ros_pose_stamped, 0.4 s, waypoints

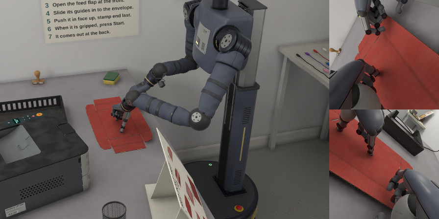R 394 -121 14, 10 0 -99, 99 0 10, 29, tips 16 17 107, 16 78 107, 6 44 74, -10 40 66, -22 39 60. L 505 11 12, 28 2 -96, 1 100 2, 62, tips 11 4 125, 10 -102 124, 6 -44 67, -10 -42 59, -21 -40 54. Base. Camera 894 1785 1176, -28 -81 -51, -95 31 3
right_pose: {position: {x: 0.3940, y: -0.1207, z: 0.0142}, orientation: {x: 0.706, y: 0.706, z: 0.037, w: 0.036}}
right_gripper: {position: 0.0286}
right_thumb: {thumb_x: 0.0157, thumb_y: 0.0170, thumb_z: 0.1067}
right_index: {index_x: 0.0160, index_y: 0.0775, index_z: 0.1073}
right_middle: {middle_x: 0.0063, middle_y: 0.0436, middle_z: 0.0741}
right_ring: {ring_x: -0.0097, ring_y: 0.0399, ring_z: 0.0658}
right_little: {little_x: -0.0216, little_y: 0.0394, little_z: 0.0597}
left_pose: {position: {x: 0.5050, y: 0.0113, z: 0.0119}, orientation: {x: 0.009, y: 0.990, z: 0.009, w: 0.143}}
left_gripper: {position: 0.0616}
left_thumb: {thumb_x: 0.0106, thumb_y: 0.0039, thumb_z: 0.1250}
left_index: {index_x: 0.0104, index_y: -0.1016, index_z: 0.1243}
left_middle: {middle_x: 0.0064, middle_y: -0.0438, middle_z: 0.0666}
left_ring: {ring_x: -0.0102, ring_y: -0.0418, ring_z: 0.0594}
left_little: {little_x: -0.0213, little_y: -0.0402, little_z: 0.0539}
base: {forward: 0.0000, left: 0.0000, turn_left: 0.000}

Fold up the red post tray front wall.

right_pose: {position: {x: 0.4112, y: -0.1221, z: 0.0014}, orientation: {x: 0.700, y: 0.712, z: 0.037, w: 0.040}}
right_thumb: {thumb_x: 0.0158, thumb_y: 0.0169, thumb_z: 0.1068}
right_index: {index_x: 0.0156, index_y: 0.0776, index_z: 0.1073}
right_middle: {middle_x: 0.0063, middle_y: 0.0436, middle_z: 0.0742}
right_little: {little_x: -0.0214, little_y: 0.0394, little_z: 0.0598}
left_pose: {position: {x: 0.5003, y: 0.0149, z: -0.0050}, orientation: {x: 0.018, y: 0.991, z: 0.025, w: 0.131}}
left_gripper: {position: 0.0469}
left_thumb: {thumb_x: 0.0146, thumb_y: -0.0019, thumb_z: 0.1259}
left_index: {index_x: 0.0144, index_y: -0.0928, index_z: 0.1273}
left_middle: {middle_x: 0.0064, middle_y: -0.0439, middle_z: 0.0652}
left_ring: {ring_x: -0.0102, ring_y: -0.0420, ring_z: 0.0582}
left_little: {little_x: -0.0212, little_y: -0.0410, little_z: 0.0537}
base: {forward: 0.0001, left: 0.0000, turn_left: 0.000}
